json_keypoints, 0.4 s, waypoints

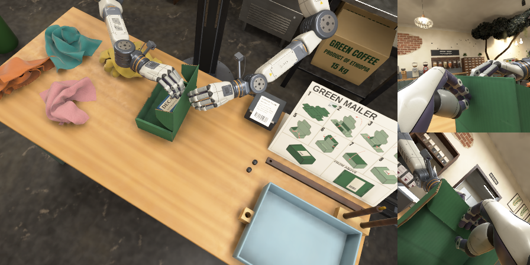R 592 -92 162, 46 62 -64, 20 63 75, 20, tips 15 29 124, 21 63 124, 4 67 124, -12 66 121, -27 68 109. L 603 -44 166, 9 -86 -50, -62 34 -70, 0, tips 14 -42 123, 22 -50 125, 4 -51 125, -12 -51 122, -27 -53 109. Base. Camera 1080 -24 884, -43 2 -90, -10 99 7
{"right": {"points": [537.5, -166.6, 239.1, 588.2, -104.9, 147.2, 596.1, -79.5, 177.6], "thumb": [15.3, 29.4, 123.7], "index": [20.9, 62.5, 123.8], "middle": [4.0, 67.1, 124.5], "ring": [-12.4, 66.2, 121.4], "little": [-27.4, 67.9, 108.8]}, "left": {"points": [591.6, 59.6, 226.1, 596.4, -40.3, 159.1, 608.8, -47.2, 173.2], "thumb": [13.6, -41.8, 122.8], "index": [22.1, -50.2, 124.6], "middle": [4.0, -51.3, 124.9], "ring": [-12.5, -51.1, 121.8], "little": [-27.0, -52.8, 109.0]}, "base": [0.0, 0.0, 0.000]}

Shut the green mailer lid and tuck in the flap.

{"right": {"points": [538.9, -179.7, 254.6, 584.1, -111.6, 166.2, 588.1, -98.5, 180.7], "thumb": [18.4, 56.3, 113.2], "index": [20.6, 49.5, 120.2], "middle": [4.1, 58.1, 122.3], "ring": [-12.4, 60.6, 121.4], "little": [-27.4, 62.2, 108.8]}, "left": {"points": [589.8, 54.2, 225.8, 594.1, -45.8, 158.7, 606.9, -52.9, 173.3], "thumb": [14.3, -44.6, 121.8], "index": [22.4, -51.2, 125.0], "middle": [3.9, -50.4, 124.7], "ring": [-12.5, -51.0, 121.8], "little": [-27.1, -52.8, 109.0]}, "base": [0.1, -0.2, 0.000]}
